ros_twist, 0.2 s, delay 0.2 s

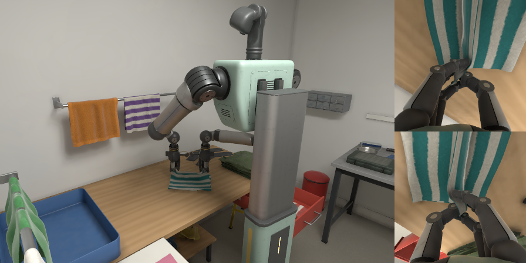R 468 -40 853, 4 1 -100, 94 -34 4, 0, tips 0 2 142, 23 -7 143, 0 14 151, -23 -12 139. L 577 118 852, 12 -6 -99, -76 64 -13, 0, tips 0 -2 142, 23 7 143, 0 -12 150, -23 11 140. Base. Camera -687 726 1550, 81 -50 -30, -52 -85 1

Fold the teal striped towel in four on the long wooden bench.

right_twist: {linear: {x: 0.017, y: -0.014, z: -0.068}, angular: {x: -0.03, y: 0.06, z: -0.01}}
right_gripper: {position: 0.000}
right_thumb: {thumb_x: 0.000, thumb_y: 0.000, thumb_z: 0.000}
right_index: {index_x: 0.000, index_y: 0.000, index_z: 0.000}
right_middle: {middle_x: 0.000, middle_y: 0.000, middle_z: 0.000}
right_ring: {ring_x: 0.000, ring_y: 0.000, ring_z: 0.000}
left_twist: {linear: {x: 0.023, y: -0.011, z: -0.069}, angular: {x: 0.05, y: -0.01, z: 0.00}}
left_gripper: {position: 0.001}
left_thumb: {thumb_x: 0.000, thumb_y: 0.000, thumb_z: 0.000}
left_index: {index_x: 0.000, index_y: 0.000, index_z: 0.000}
left_middle: {middle_x: 0.000, middle_y: 0.000, middle_z: 0.000}
left_ring: {ring_x: 0.000, ring_y: 0.000, ring_z: 0.000}
cmd_vel: {linear: {x: 0.000, y: 0.000}, angular: {z: 0.00}}
